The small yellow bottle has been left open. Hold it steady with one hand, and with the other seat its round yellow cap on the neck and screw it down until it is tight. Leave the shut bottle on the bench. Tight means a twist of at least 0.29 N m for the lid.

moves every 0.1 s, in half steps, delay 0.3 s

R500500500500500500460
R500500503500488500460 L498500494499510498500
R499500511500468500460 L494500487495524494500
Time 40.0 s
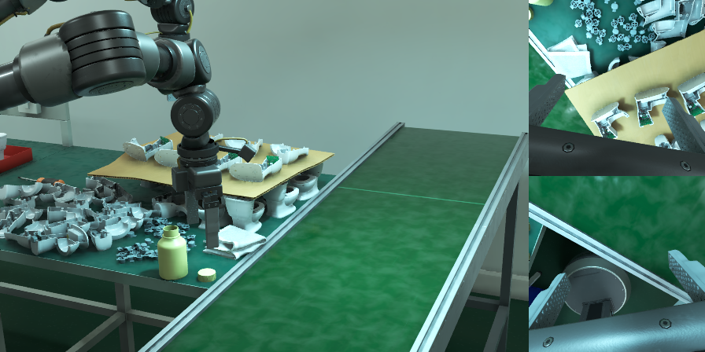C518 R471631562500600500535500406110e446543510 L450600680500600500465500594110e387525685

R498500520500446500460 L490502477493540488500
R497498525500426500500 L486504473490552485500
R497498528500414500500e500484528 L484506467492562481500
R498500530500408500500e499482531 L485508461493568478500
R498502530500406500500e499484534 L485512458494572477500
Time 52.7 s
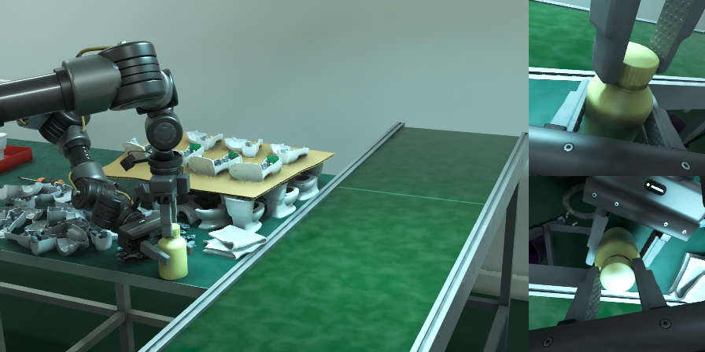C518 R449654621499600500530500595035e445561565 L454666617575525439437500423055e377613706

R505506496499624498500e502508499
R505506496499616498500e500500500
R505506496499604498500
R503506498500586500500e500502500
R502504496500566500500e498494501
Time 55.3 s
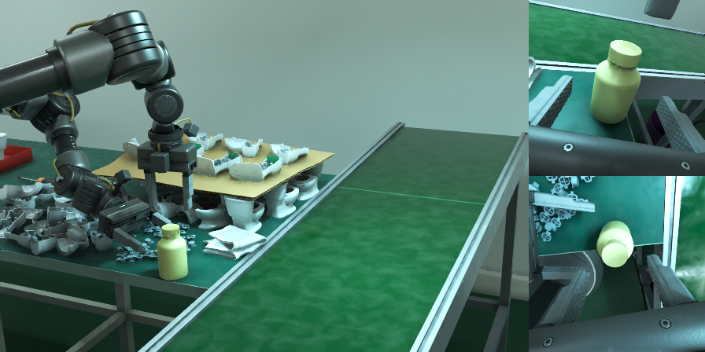C518 R451636620500600500595500470066e443544561 L439657629575524439437500422095e365606722

hold
hold
hold
R500500500
hold
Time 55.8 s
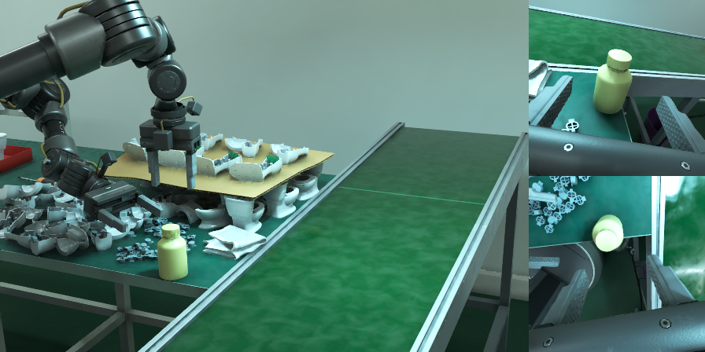C518 R453628617500600500595500470066e442541559 L434652633575524438437500423095e361603726

hold
hold
hold
hold
hold
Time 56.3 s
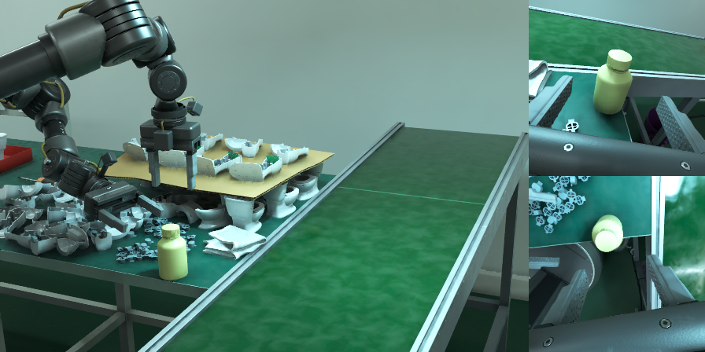C518 R453628617500600500595500470066e442541559 L434652633575524438437500423095e361603726

hold
hold
hold
hold
hold
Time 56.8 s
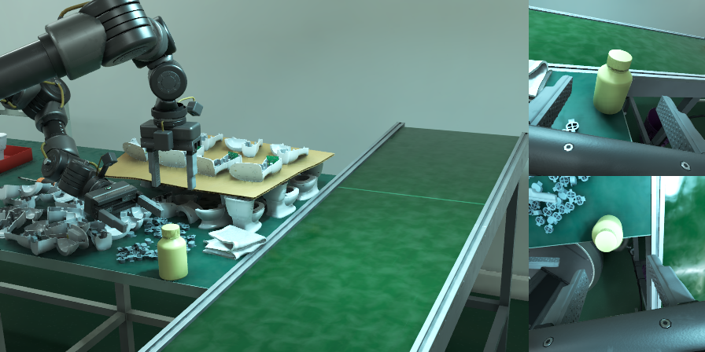C518 R453628617500600500595500470066e442541559 L434652633575524438437500423095e361603726

done
